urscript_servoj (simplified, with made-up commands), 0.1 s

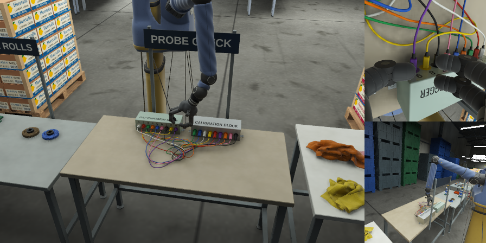R joints -36 118 -46 110 -34 15 -70, 106 -791 104, -51 7 -86, -85 8 52, 24, tips 0 -24 158, 15 22 160, -15 23 160. Torso joints 908. Base. Camera 256 -2362 1123, -6 84 -54, 100 7 0
servoj([-0.6240, 2.0523, -0.7953, 1.9204, -0.5879, 0.2562, -1.2173])
rq_move(215)
set_thumb([0.000, -0.024, 0.158])
set_index([0.015, 0.022, 0.160])
set_middle([-0.015, 0.023, 0.160])
set_torso([0.908])
set_base([0.000, 0.000, 0.0000])

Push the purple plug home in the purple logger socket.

servoj([-0.5555, 2.1640, -0.9590, 2.0186, -0.3731, 0.2256, -1.1882])
rq_move(177)
set_thumb([0.000, -0.038, 0.162])
set_index([0.015, 0.039, 0.167])
set_middle([-0.015, 0.039, 0.167])
set_base([0.000, 0.000, -0.0002])
